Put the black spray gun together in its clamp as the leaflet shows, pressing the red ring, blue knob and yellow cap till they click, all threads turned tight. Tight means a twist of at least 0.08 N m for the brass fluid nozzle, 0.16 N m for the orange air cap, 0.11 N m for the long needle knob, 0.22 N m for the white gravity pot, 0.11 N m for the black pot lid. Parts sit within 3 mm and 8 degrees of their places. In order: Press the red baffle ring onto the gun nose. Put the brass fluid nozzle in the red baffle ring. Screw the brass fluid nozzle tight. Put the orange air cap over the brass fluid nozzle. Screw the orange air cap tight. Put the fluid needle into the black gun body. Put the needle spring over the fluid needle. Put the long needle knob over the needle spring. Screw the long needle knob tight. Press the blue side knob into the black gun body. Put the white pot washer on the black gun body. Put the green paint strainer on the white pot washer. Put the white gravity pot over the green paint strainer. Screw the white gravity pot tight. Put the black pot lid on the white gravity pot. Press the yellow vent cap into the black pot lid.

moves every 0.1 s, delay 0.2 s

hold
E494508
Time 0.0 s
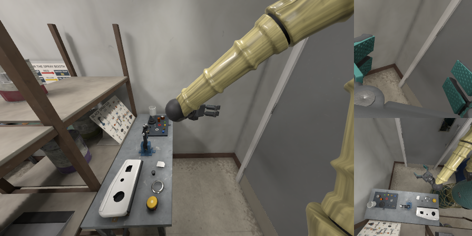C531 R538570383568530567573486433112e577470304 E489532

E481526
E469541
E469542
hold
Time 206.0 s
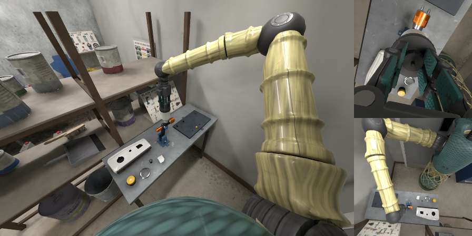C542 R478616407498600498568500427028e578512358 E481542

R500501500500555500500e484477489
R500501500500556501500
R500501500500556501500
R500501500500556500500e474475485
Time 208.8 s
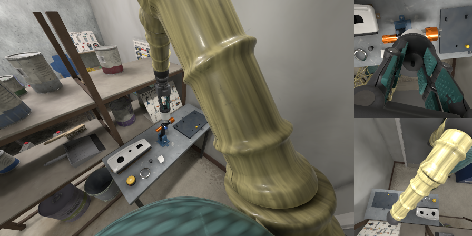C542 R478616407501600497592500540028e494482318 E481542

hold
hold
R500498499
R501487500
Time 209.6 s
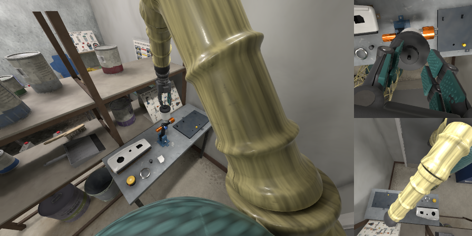C542 R482608410501600497592500540025e497479316 E481542

R545535519500498500500e527512533
R542546518
R540546517501499500500
R540544516501498500500
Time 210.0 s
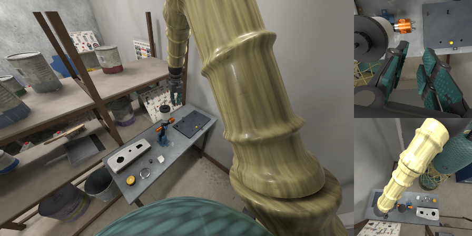C542 R502620418501600497591501542026e508483328 E481542

R542544516501498500500
R542546517
R541546518501499500500e530529534
R538547517
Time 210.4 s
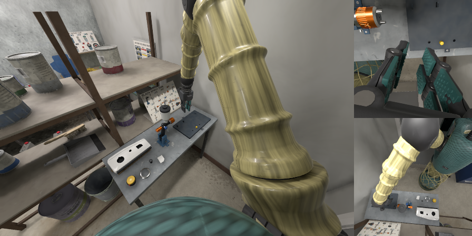C542 R519639425500600498590501544026e518494344 E481542

R536549515502498500500
R532552513
R527554511501499500500
R522554509501499500500e520541526
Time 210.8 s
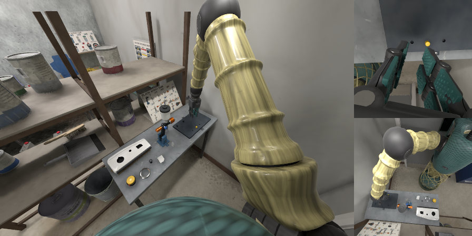C542 R535661432500600499589500546026e529508357 E481542

R518550508
R511541505
R504529502
R499515500
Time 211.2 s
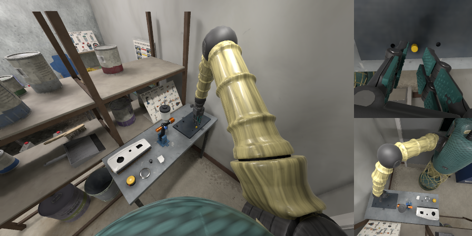C542 R543682435500600499588501547026e536525367 E481542

hold
hold
hold
R500508499500499500500
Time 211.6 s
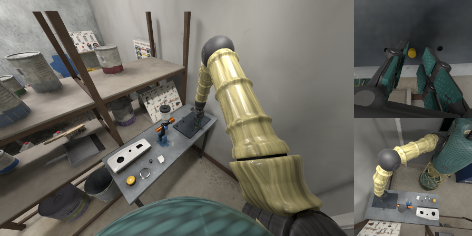C542 R544686435500600499588500547026e536528368 E481542

R499517499
R499521499
R499519499
R500511500
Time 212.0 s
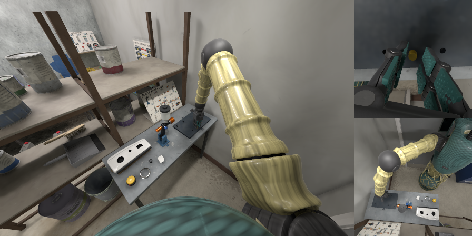C542 R544693435500600499588500548026e536533370 E481542

R500503499500500500474
hold
hold
hold
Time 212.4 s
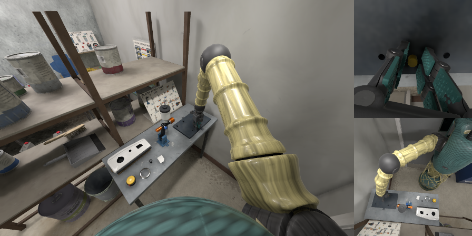C542 R544695435500600499588500548010e536535371 E481542

R499498500
R498487499
R494473497
R484461493500499500500e493466486
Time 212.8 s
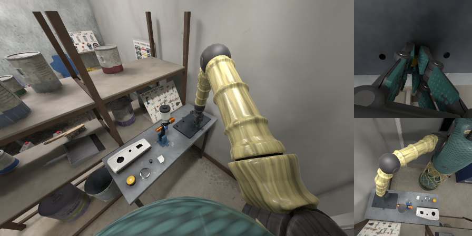C542 R543693434500600499588500548009e535533370 E481542

R473455488500498500500
R467452486500498500500
R464450485500498500500
R464449485499498500500
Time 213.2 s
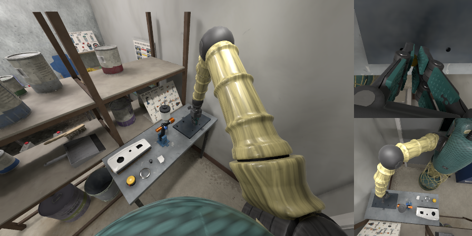C542 R533675430500600500587500550009e530517362 E481542

R464448484499498500500e478461470
R465448484499498500500e480463468
R465449484499498500500e480465467
R464449485499498500500e480467466
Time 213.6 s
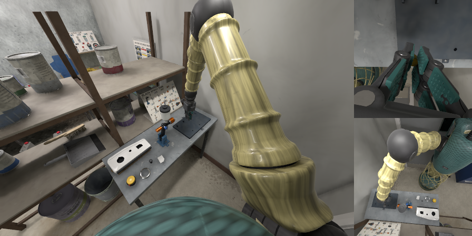C542 R518653424500600500585500552009e520500349 E481542

R464449485499498500500e481469465
R464448485499498500500e482471464
R464449485499498500500e483473464
R464449485499497500500e484475464
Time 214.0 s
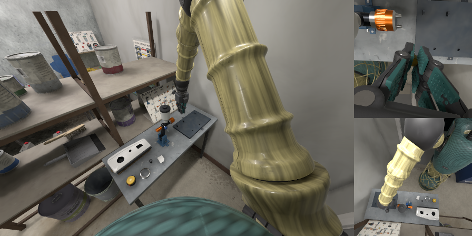C542 R503630417500600500584500555009e512486334 E481542

R463451484499497500500e485478465
R461457484500497500500e485482468
R461468484500497500500
R470488488
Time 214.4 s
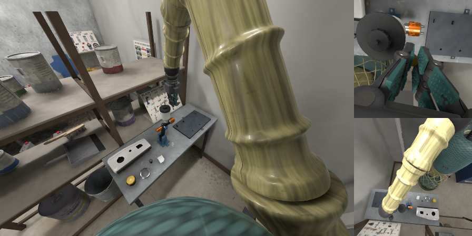C542 R487610411500600500581500558009e505476318 E481542

R481505493499499501500
R492509497499499501500
hold
R500499499
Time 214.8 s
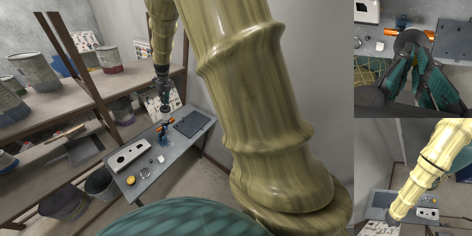C542 R478609407500600499580500560009e500476314 E481542

hold
hold
hold
R501501501
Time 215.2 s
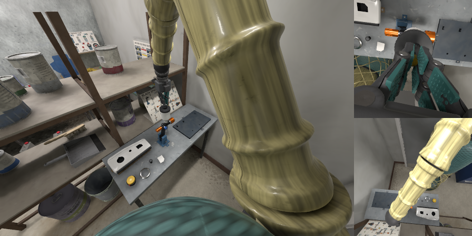C542 R478608407500600500580500560009e500476315 E481542

hold
hold
hold
R499501500
R499503501
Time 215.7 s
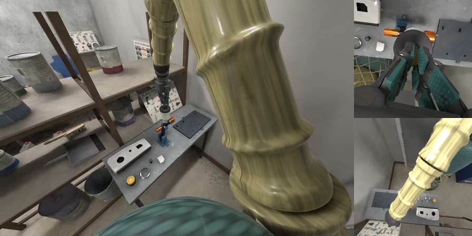C542 R478609407500600499580501560009e500476315 E481542

R499504501
R499505500
R500506500
R500506500
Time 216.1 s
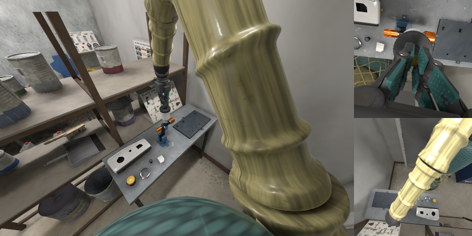C542 R478610407500600499580501560009e500477316 E481542

hold
hold
hold
hold
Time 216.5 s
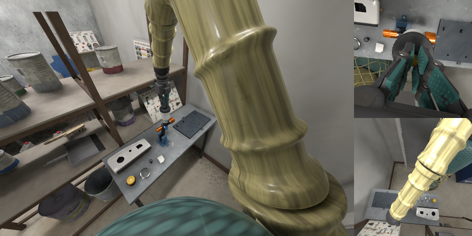C542 R478612407500600499580501560009e500478316 E481542

hold
R500499499
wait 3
R499503500
R499506500
R500508500
R500508499
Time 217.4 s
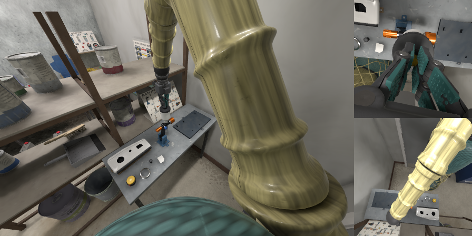C542 R478613407500600499580500560009e499478317 E481542

R499508500
R499507500
R499502500
R500496500
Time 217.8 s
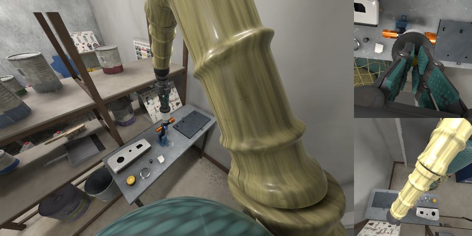C542 R478613408500600500580500560009e499478318 E481542

R500495500
hold
hold
R499495499500500500517
hold
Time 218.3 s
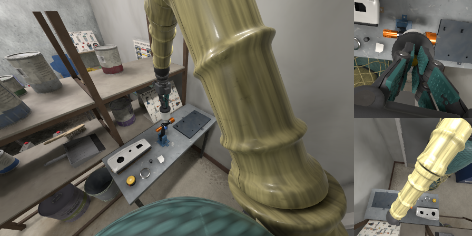C542 R478613407500600499580501560009e499478317 E481542

hold
R500499499
R501495499501500500500
R502484498502500501500
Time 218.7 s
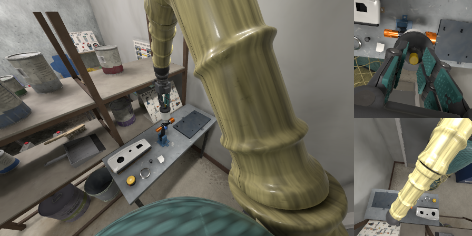C542 R478611407500600499580501560026e499478317 E481542

R505479487507500503540e514479476
R512486472516500507540
R517494462522500510540
R519497459524500511540
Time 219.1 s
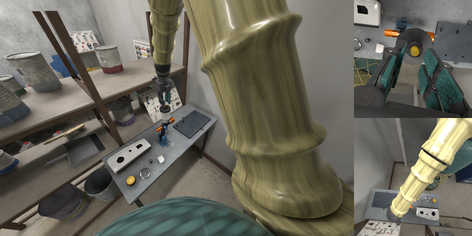C542 R481605401494599511580498560052e506469306 E481542

R518499460524500511540
R518500462523500511530
R516499466520500509500
R512499473516500507500e546494501
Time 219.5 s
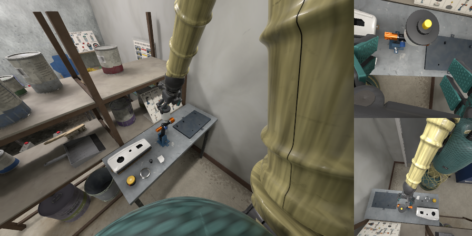C542 R488605385479587545581490558112e529456294 E481542

R506499483510500505500e528498503
R501500493e513500503
hold
R500500501500500500500
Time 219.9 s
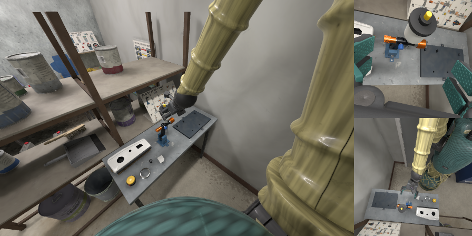C542 R492604376473577558582487556112e542455295 E481542

hold
hold
hold
hold
